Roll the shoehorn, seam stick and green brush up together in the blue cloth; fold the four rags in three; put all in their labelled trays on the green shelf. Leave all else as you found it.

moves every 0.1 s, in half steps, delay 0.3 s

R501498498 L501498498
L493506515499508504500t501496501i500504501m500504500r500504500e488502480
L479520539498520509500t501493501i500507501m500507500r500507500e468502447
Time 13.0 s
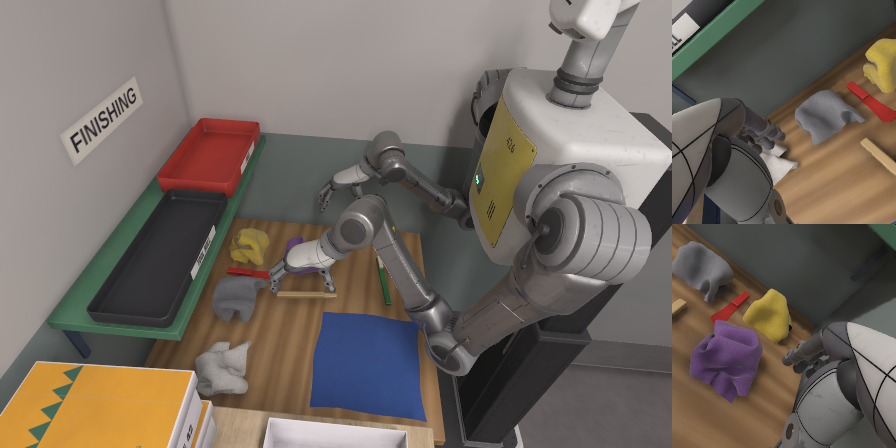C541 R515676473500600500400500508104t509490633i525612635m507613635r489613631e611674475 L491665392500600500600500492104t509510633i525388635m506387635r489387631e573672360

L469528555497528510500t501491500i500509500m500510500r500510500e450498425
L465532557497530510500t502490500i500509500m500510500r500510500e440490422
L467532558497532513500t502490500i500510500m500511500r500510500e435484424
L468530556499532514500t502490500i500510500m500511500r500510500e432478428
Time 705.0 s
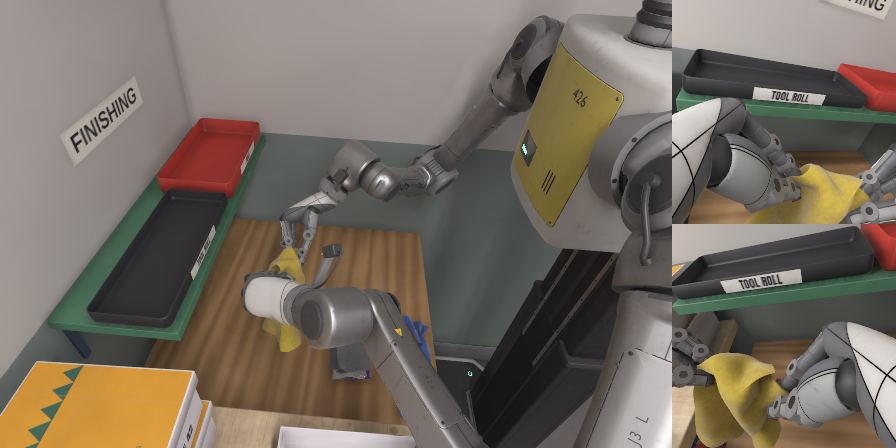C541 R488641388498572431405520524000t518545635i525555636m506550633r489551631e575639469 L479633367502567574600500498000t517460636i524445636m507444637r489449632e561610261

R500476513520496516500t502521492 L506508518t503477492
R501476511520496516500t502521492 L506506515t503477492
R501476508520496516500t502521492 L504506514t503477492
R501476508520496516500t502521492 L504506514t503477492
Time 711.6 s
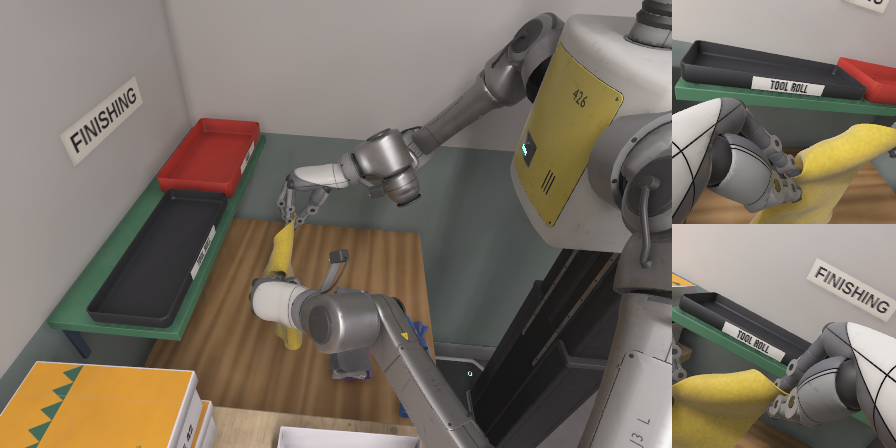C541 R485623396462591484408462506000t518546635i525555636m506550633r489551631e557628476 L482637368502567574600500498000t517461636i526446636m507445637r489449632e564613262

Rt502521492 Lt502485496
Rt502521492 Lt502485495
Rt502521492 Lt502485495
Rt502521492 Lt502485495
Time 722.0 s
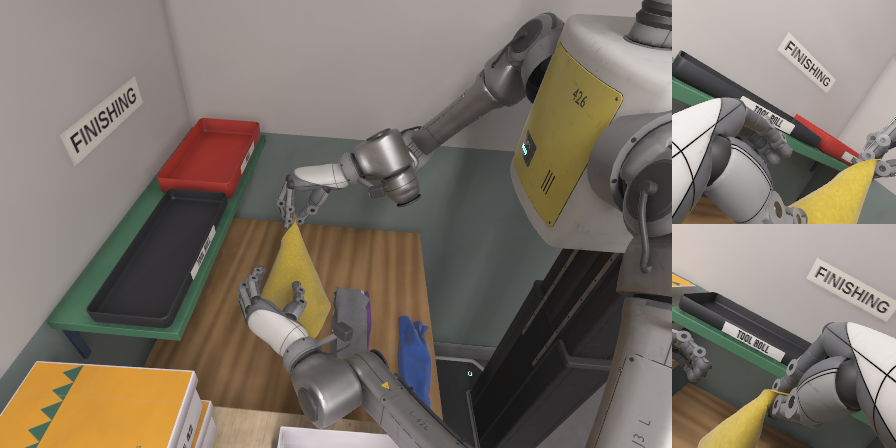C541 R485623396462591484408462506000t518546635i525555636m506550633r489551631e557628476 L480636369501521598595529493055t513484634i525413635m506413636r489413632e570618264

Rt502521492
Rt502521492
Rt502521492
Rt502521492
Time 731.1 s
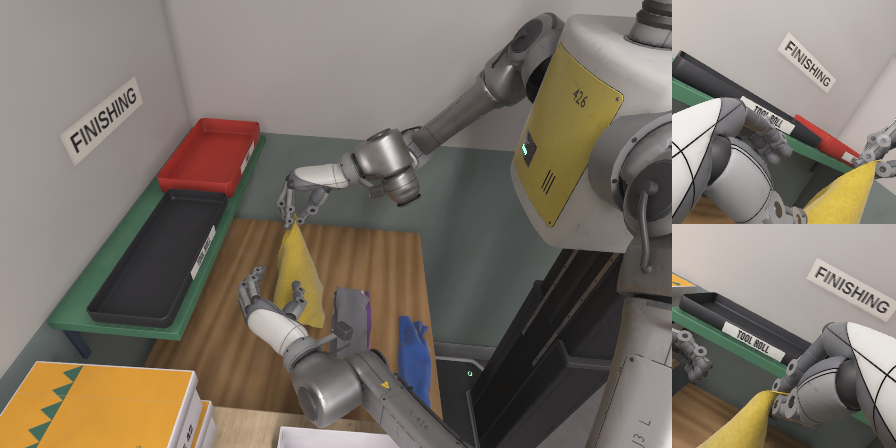C541 R485623396462591484408462506000t518546635i525555636m506550633r489551631e557628476 L480636369501522598595529493055t513484634i525413635m506413636r489413632e570618264

Rt502521492
Rt502521492
Rt502521492
Rt502521492
Rt502521492
Rt502521492
Rt502521492
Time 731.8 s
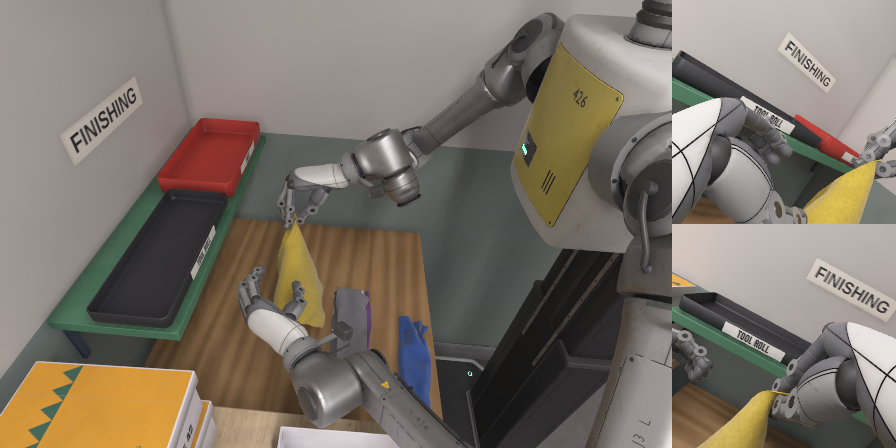C541 R485623396462591484408462506000t518546635i525555636m506550633r489551631e557628476 L480636369501522598595529493055t513484634i525413635m506413636r489413632e570618264

Rt502521492
Rt502521492
Rt502521492
Rt502521492
Rt502521492
Rt502521492
Rt502521492
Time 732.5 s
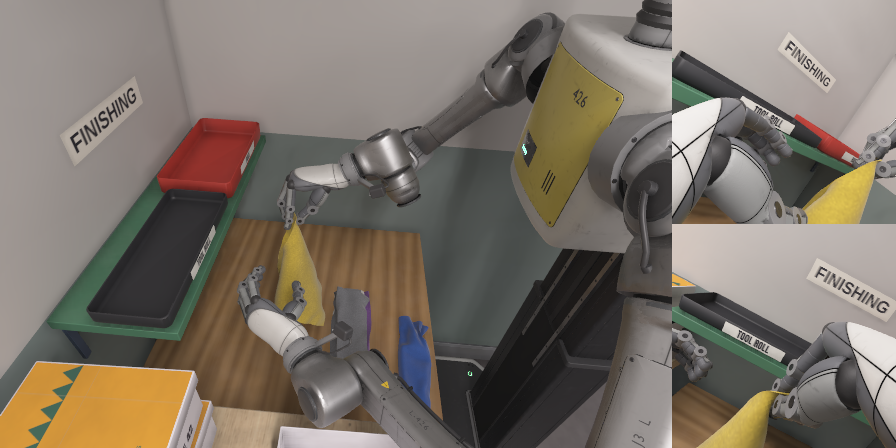C541 R485623396462591484408462506000t518546635i525555636m506550633r489551631e557628476 L480636369501522598595529493055t513484634i525413635m506413636r489413632e570618264

Rt502521492
Rt502521492
Rt502521492
Rt502521492
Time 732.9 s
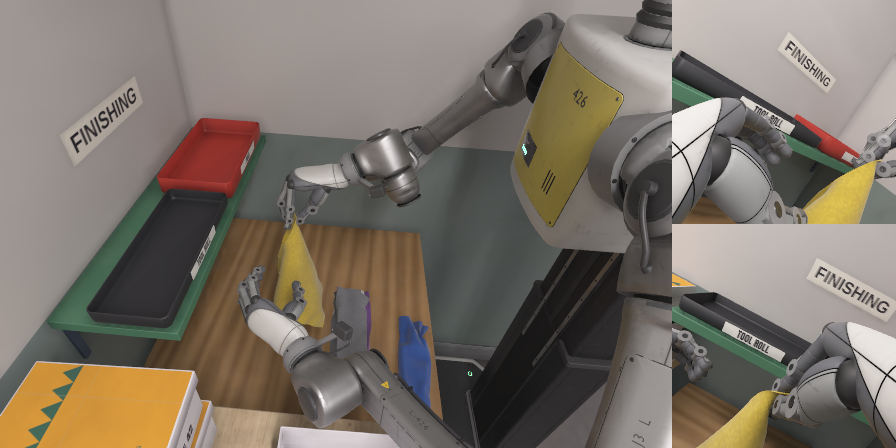C541 R485623396462591484408462506000t518546635i525555636m506550633r489551631e557628476 L480636369501522598595529493055t513484634i525413635m506413636r489413632e570618264

Rt502521492
Rt502521492
Rt502521492
Rt502521492
Rt502521492
Rt502521492
Rt502521492
Rt502521492
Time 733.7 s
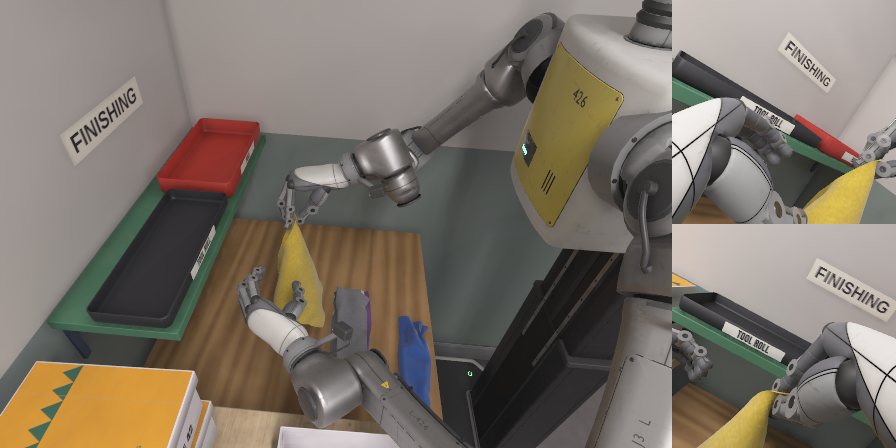C541 R485623396462591484408462506000t518546635i525555636m506550633r489551631e557628476 L480636369501522598595529493055t513484634i525413635m506413636r489413632e570618264

Rt502521492
Rt502521492
Rt502521492
Rt502521492
Rt502521492
Rt502521492
Rt502521492
Rt502521492
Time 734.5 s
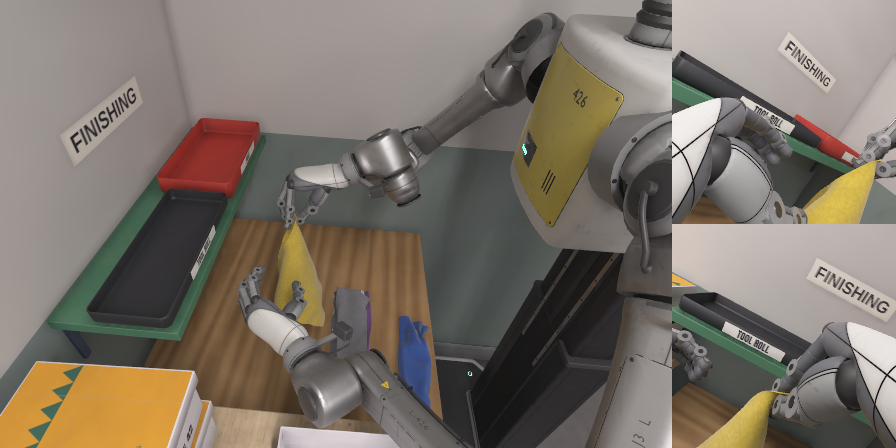C541 R485623396462591484408462506000t518546635i525555636m506550633r489551631e557628476 L480636369501522598595529493055t513484634i525413635m506413636r489413632e570618264

Rt502521492
Rt502521492
Rt502521492 Lt500501499i500499500
Rt502521492 Lt499506500i498493501m499509497r500505498
Rt502521492 Lt497514501i495484501m499525481r499522489
Rt502521492 Lt497521500i494479499m500534462r500541465
Rt502521492 Lt497519498i494483497m501525456r500535448
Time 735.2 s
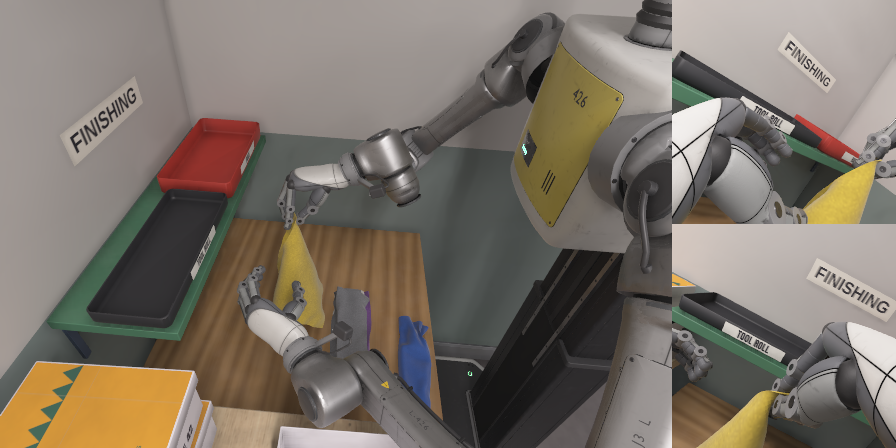C541 R485623396462591484408462506000t518546635i525555636m506550633r489551631e557628476 L480636369501522598595529493055t513485634i525413635m506413636r489413632e570618264

Rt502521492 Li496491498m501513471r502517459
Rt502521492 Lr501503480
Rt502521492 Lm500502493r501501493
Rt502521492 Lr500499495
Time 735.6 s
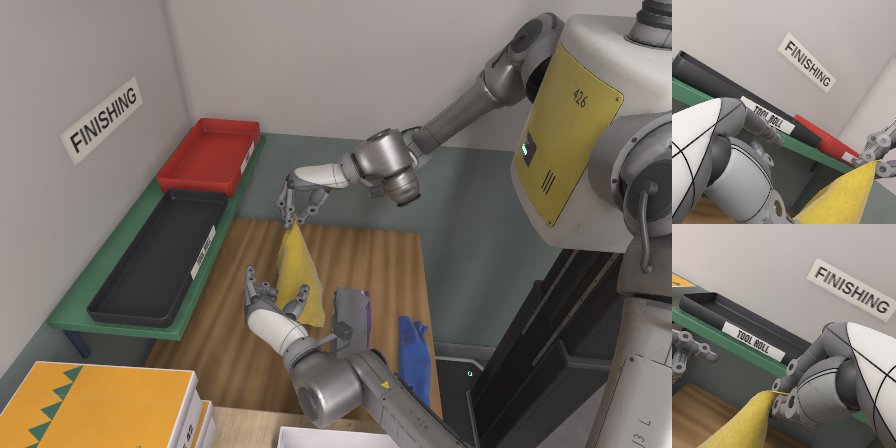C541 R485623396462591484408462506000t518546635i525555636m506550633r489551631e557628476 L480636369501522598595529493069t509506634i518391635m506449597r488455595e570618264

Rt502521492
Rt502521492 L500496503497502500500t501494501i500503501
Rt502521492 L496490505494504498500t502490501i500506501
Rt502521492 L492484507492506497500t502489501i500509501
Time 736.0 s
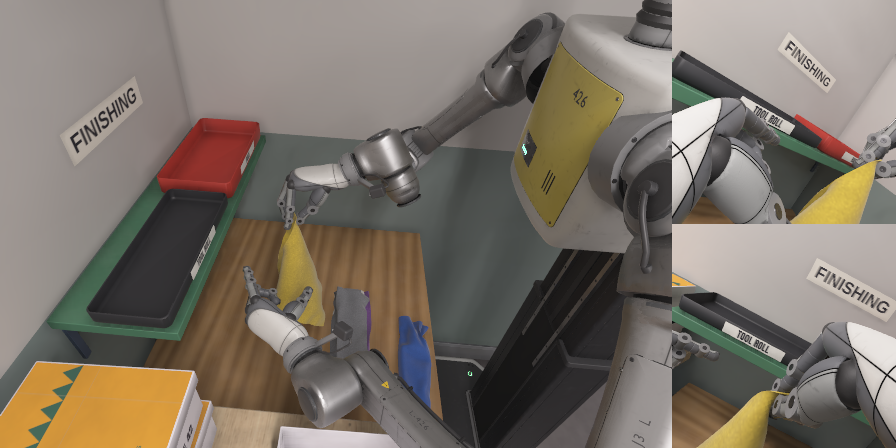C541 R485623396462591484408462506000t518546635i525555636m506550633r489551631e557628476 L480636369501522598595529493074t509510633i516388634m506453582r490457573e570618264

Rt502521492 L492484507490508497500t502490500i500510500
Rt502521492 L494482508490508497500t502490500i500510500
Rt502521492 L495484509490508497500t502489500i500510500
Rt502521492 L495484509490508497500t502489500i500510500
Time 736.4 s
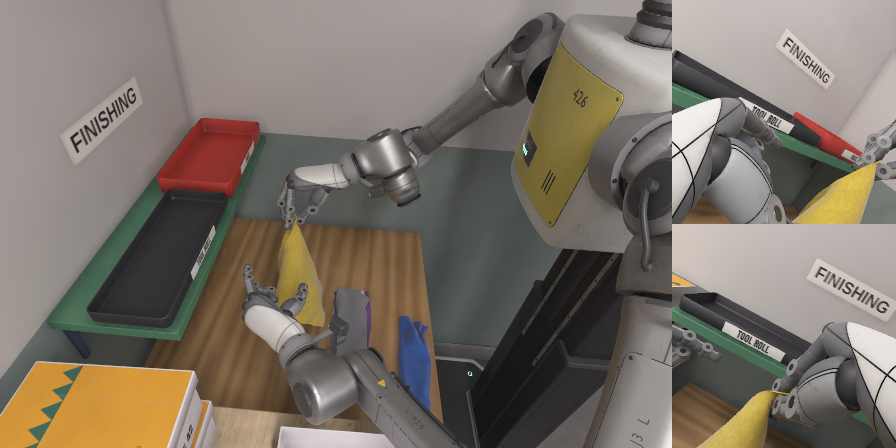C541 R485623396462591484408462506000t518546635i525555636m506550633r489551631e557628476 L479635369504525597596527489060t510501634i516395636m506453581r489456571e567615262

Rt502521492 L495486509490508497500t502489500i500510500
Rt502521492 L495486509490508497500t502490500i500510500
Rt502521492 L497488510490510497500t502492500i500510500
Rt502521492 L497488510490510497500t501493500i500511500
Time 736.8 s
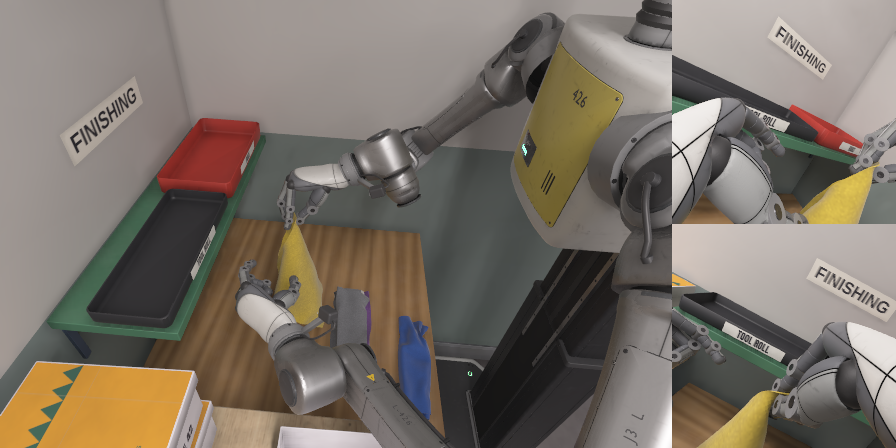C541 R485623396462591484408462506000t518546635i525555636m506550633r489551631e557628476 L478632371510531594595524482040t512487634i517408636m506453581r489456571e559607260

Rt502521492 L499488512490508497500t501493500i500506500
Rt502521492 L500490510488508496500t500499500i499506500
Rt502521492 L501490511488508496500t500498500
Rt502521492 L501492511490508497500i500504499m500499499
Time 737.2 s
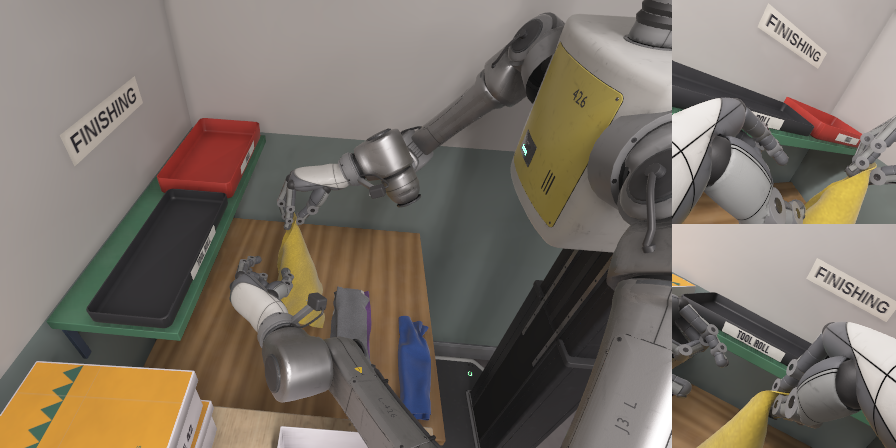C541 R485623396462591484408462506000t518546635i525555636m506550633r489551631e557628476 L477630372517537591594520474023t514476634i517421636m506454581r489456571e550598258

Rt502521492 L503494512491508495500t500492499i501509498m500499498r500500498
Rt502521492 L502494514490508497500t500499500i500501500m500499500r500501500
Rt502521492 L503494515490508497500t500497500i500503500
Rt502521492 L505494517490508497500t499502501i499496501m500500501r500500501
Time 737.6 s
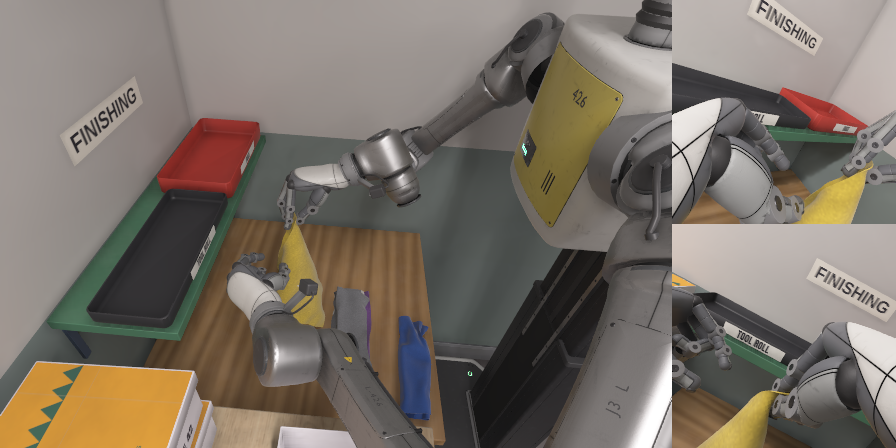C541 R485623396462591484408462506000t518546635i525555636m506550633r489551631e557628476 L477629374522543588594516469017t515473634i516426636m506454580r489456571e543589258

Rt502521492 L505494517490508497500
Rt502521492 L505494517490508497500t500502500
Rt502521492 L506496518490508497500
Rt502521492 L506496518490508497500
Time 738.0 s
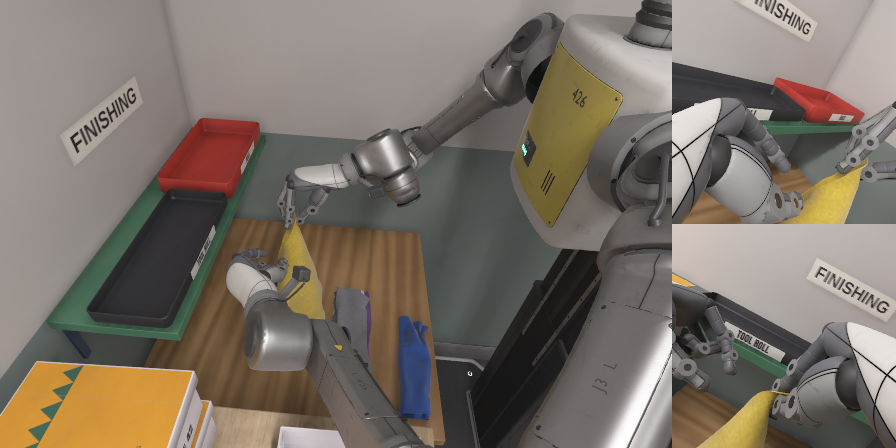C541 R485623396462591484408462506000t518546635i525555636m506550633r489551631e557628476 L477629377529548583592510462012t515470634i517430635m507453580r489457571e536581259

Rt502521492 L505496519490508497500
Rt502521492 L505496519490508497500
Rt502521492 L508496519490508497500
Rt502521492 L509496517492506497500
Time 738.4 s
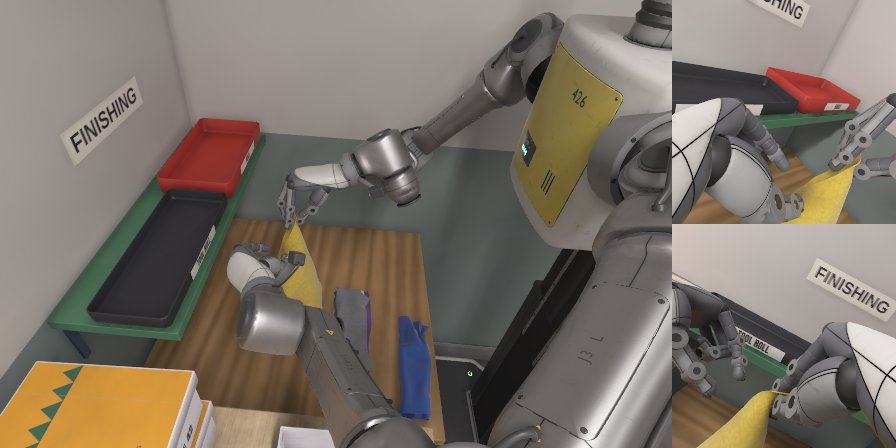C541 R485623396462591484408462506000t518546635i525555636m506550633r489551631e557628476 L478628380534553577590505456015t515472634i516428636m507453580r489457571e530572262

Rt502521492 L510498516496504499500
Rt502521492 L512498514
Rt502521492 L513500516
Rt502521492 L513502516
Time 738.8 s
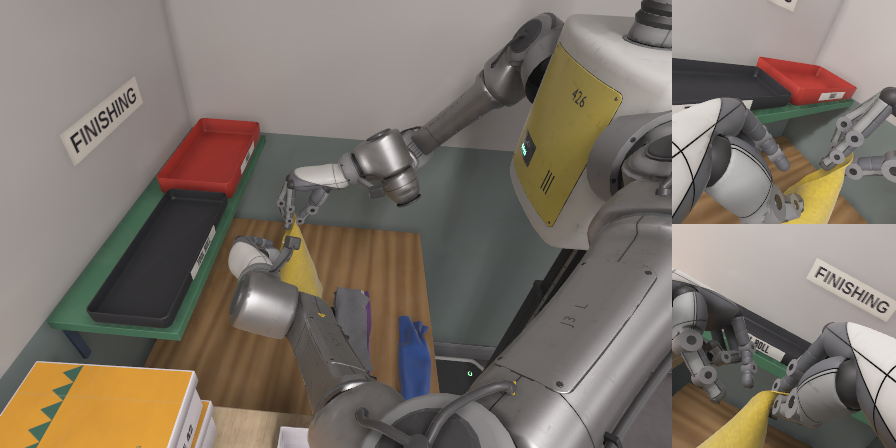C541 R485623396462591484408462506000t518546635i525555636m506550633r489551631e557628476 L479628383540557572588500452015t515472634i516428636m507453580r489457571e523564266

Rt502521492 L515502517
Rt502521492 L514502514
Rt502521492
Rt502521492
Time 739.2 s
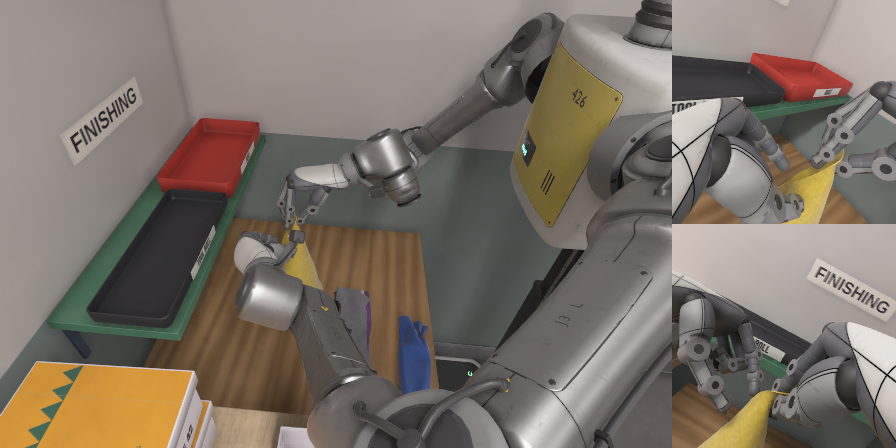C541 R485623396462591484408462506000t518546635i525555636m506550633r489551631e557628476 L481628385540557571587500451015t515472634i516428636m507453580r489457571e523566267

Rt502521492
Rt502521492
Rt502521492 L508500503
Rt502521492 L518504509
Rt502521492 L525504510
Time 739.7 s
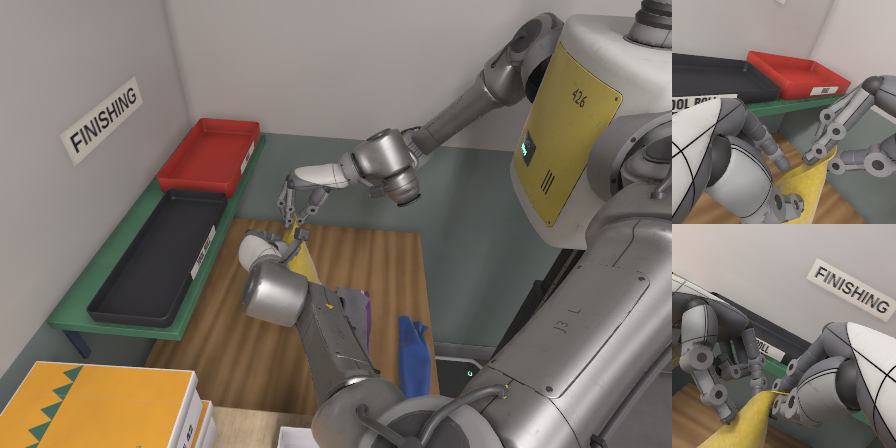C541 R485623396462591484408462506000t518546635i525555636m506550633r489551631e557628476 L482629387540557571587500451015t515472634i516428636m507453580r489457571e524569267

Rt502521492 L523504506
Rt502521492 L520502503
Rt502521492 L515502504
Rt502521492 L510506503
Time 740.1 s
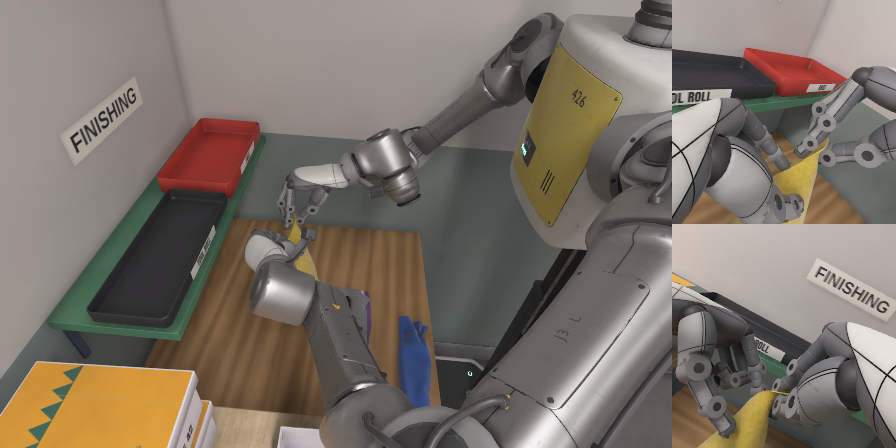C541 R485623396462591484408462506000t518546635i525555636m506550633r489551631e557628476 L485630388540557571587500451015t515472634i516427636m507453580r489457571e525571267

Rt502521492 L507506501
Rt502521492 L506508499
Rt502521492 L504510498
Rt502521492 L504512498
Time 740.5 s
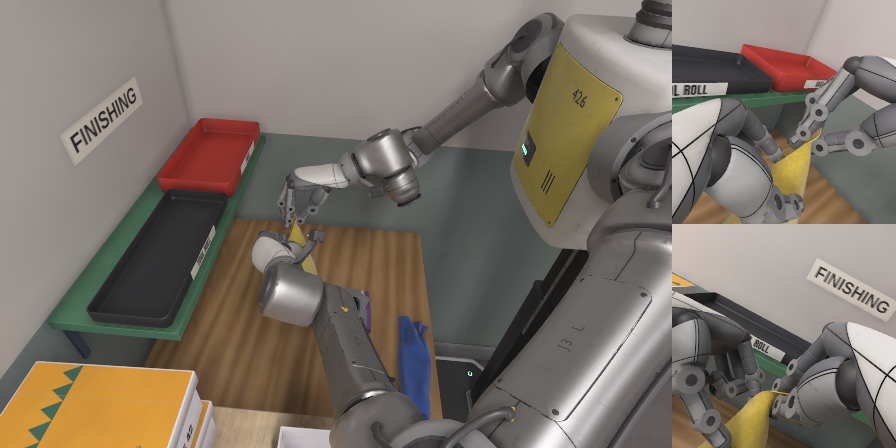C541 R485623396462591484408462506000t518546635i525555636m506550633r489551631e557628476 L488631389540557571587500451015t515472634i516427636m507453580r489457571e527574266

Rt502521492 L504514495
Rt502521492 L504512495
Rt502521492 L502506497
Rt502521492
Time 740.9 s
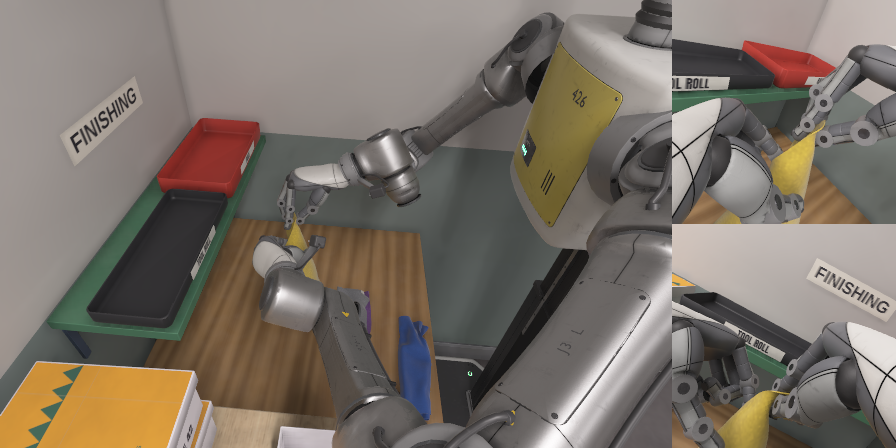C541 R485623396462591484408462506000t518546635i525555636m506550633r489551631e557628476 L488634388540557571587500451015t515472634i516427636m507453580r489457571e527576266

Rt502521492
Rt502521492
Rt502521492
Rt502521492
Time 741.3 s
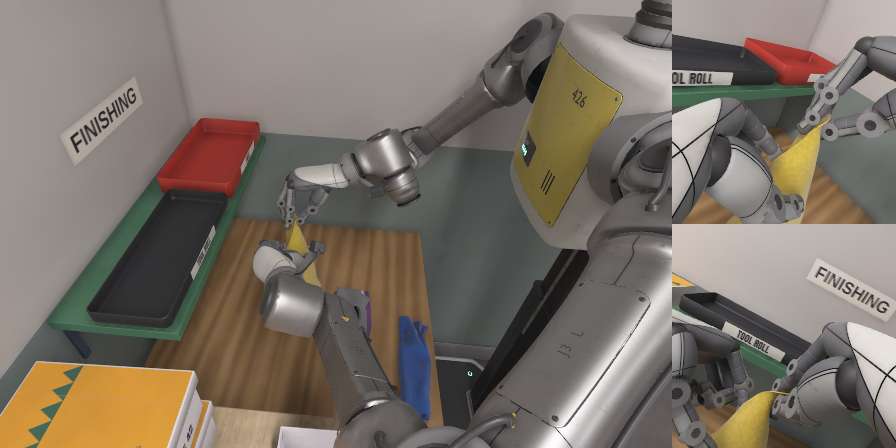C541 R485623396462591484408462506000t518546635i525555636m506550633r489551631e557628476 L488635387540557571587500451015t515472634i516427636m507453580r489457571e528577265

Rt502521492
Rt502521492 L503498502
Rt502521492
Rt502521492
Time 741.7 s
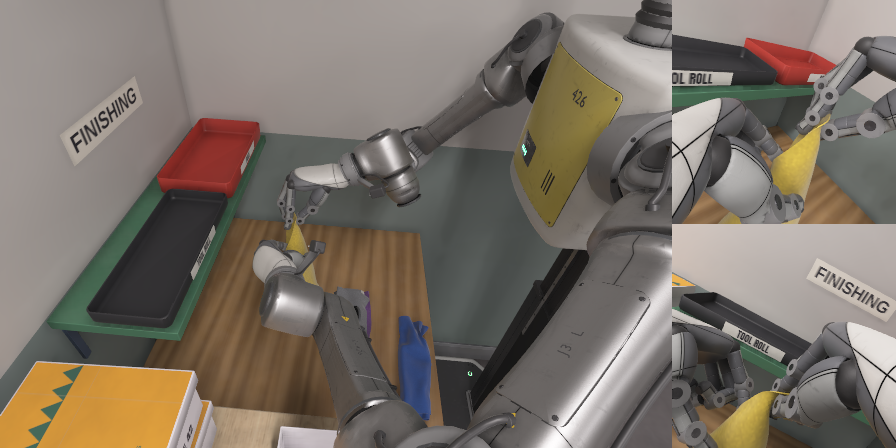C541 R485623396462591484408462506000t518546635i525555636m506550633r489551631e557628476 L488635387540557571587500451015t515472634i516427636m507453580r489457571e528577265

Rt502521492
Rt502521492
Rt502521492
Rt502521492
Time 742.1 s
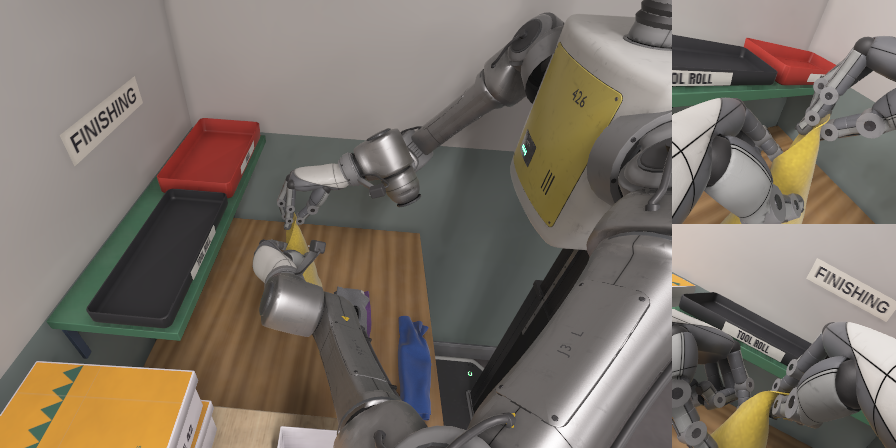C541 R485623396462591484408462506000t518546635i525555636m506550633r489551631e557628476 L488635387540557571587500451015t515472634i516427636m507453580r489457571e528577265

Rt502521492
Rt502521492
Rt502521492
Rt502521492
